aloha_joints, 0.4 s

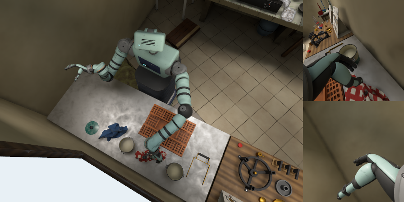R joints 53 19 3 130 -10 -122 132, 498 -358 474, 95 -31 -11, -28 -94 21, 81, tips 13 -10 103, 18 89 104, 3 90 105. L joints 100 60 -102 66 -124 85 -68, 664 382 197, 40 -19 -90, 10 -96 25, 29, tips 13 -19 104, 18 -60 105, 3 -61 105. Torso joints 235. Base. Camera 657 399 1430, -27 -20 -94, -53 85 -3
[1.748, 1.042, -1.788, 1.153, -2.159, 1.489, -1.183, 0.36, 0.013, -0.019, 0.104, 0.018, -0.060, 0.105, 0.003, -0.061, 0.105, 0.916, 0.336, 0.044, 2.272, -0.170, -2.123, 2.307, 1.00, 0.013, -0.010, 0.103, 0.018, 0.089, 0.104, 0.003, 0.090, 0.105, 0.235, 0.000, 0.000, 0.000]

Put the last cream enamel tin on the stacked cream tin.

[1.683, 0.916, -1.706, 1.132, -2.117, 1.313, -1.271, 0.36, 0.013, -0.018, 0.105, 0.018, -0.061, 0.106, 0.003, -0.061, 0.105, 0.917, 0.336, 0.044, 2.273, -0.170, -2.124, 2.307, 1.00, 0.013, -0.010, 0.103, 0.018, 0.089, 0.104, 0.003, 0.090, 0.105, 0.235, 0.000, 0.000, 0.000]
